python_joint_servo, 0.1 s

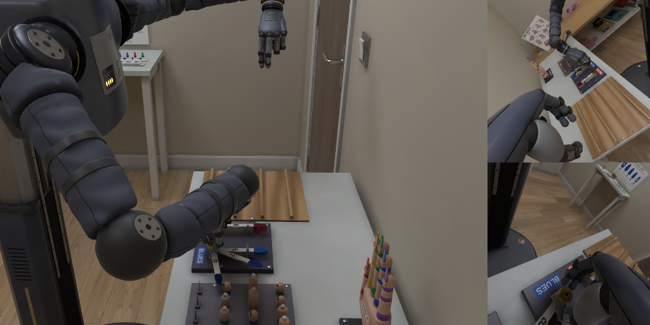R joints 46 38 -80 107 84 -63 -64, 328 -58 47, 0 -1 -100, -52 85 -1, 28, tips 15 25 124, 24 68 126, 7 68 125, -10 40 64, -21 38 58. L joints 71 80 -60 93 123 -92 -74, 428 401 334, 0 0 -100, 0 100 0, 30, tips 15 -24 124, 24 -69 125, 7 -69 125, -10 -40 66, -21 -39 60. Torso joints 770. Camera 450 -951 699, -5 89 -45, 100 6 0
right.servo_j([0.795, 0.670, -1.400, 1.863, 1.472, -1.094, -1.113])
right.gripper.move(0.028)
right.move_thumb(0.015, 0.025, 0.124)
right.move_index(0.024, 0.068, 0.126)
right.move_middle(0.007, 0.068, 0.125)
right.move_ring(-0.010, 0.040, 0.064)
right.move_little(-0.021, 0.038, 0.058)
left.servo_j([1.236, 1.405, -1.047, 1.630, 2.153, -1.604, -1.285])
left.gripper.move(0.030)
left.move_thumb(0.015, -0.024, 0.124)
left.move_index(0.024, -0.069, 0.125)
left.move_middle(0.007, -0.069, 0.125)
left.move_ring(-0.010, -0.040, 0.066)
left.move_little(-0.021, -0.039, 0.060)
torso.move(0.770)

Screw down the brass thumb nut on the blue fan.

right.servo_j([0.878, 0.544, -1.453, 1.731, 1.594, -1.327, -1.482])
right.gripper.move(0.027)
right.move_ring(-0.010, 0.040, 0.065)
left.servo_j([1.236, 1.405, -1.047, 1.629, 2.154, -1.604, -1.285])
left.move_ring(-0.010, -0.041, 0.066)
